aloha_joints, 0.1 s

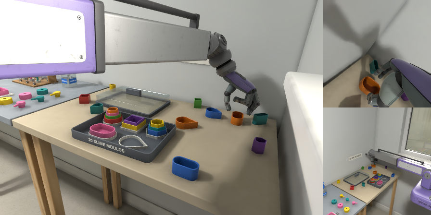R joints 11 86 313 -36 -76 78, 858 -259 49, 0 0 -100, 12 -99 0, 50, tips 15 15 122, 24 80 123, 6 80 123, -8 31 78, -18 32 70. Torso joints 602. Base. Camera 183 -323 293, 82 44 -37, 49 -87 3
[0.191, 1.506, 0.313, -0.629, -1.328, 1.357, 0.53, 0.015, 0.015, 0.122, 0.024, 0.080, 0.123, 0.006, 0.080, 0.123, -0.008, 0.031, 0.078, -0.018, 0.032, 0.070, 0.602, 0.000, 0.000, 0.000]

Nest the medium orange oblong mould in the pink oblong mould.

[0.191, 1.495, 0.314, -0.630, -1.319, 1.364, 0.53, 0.015, 0.016, 0.122, 0.024, 0.082, 0.123, 0.006, 0.078, 0.123, -0.008, 0.031, 0.077, -0.018, 0.032, 0.071, 0.602, 0.000, 0.000, 0.000]
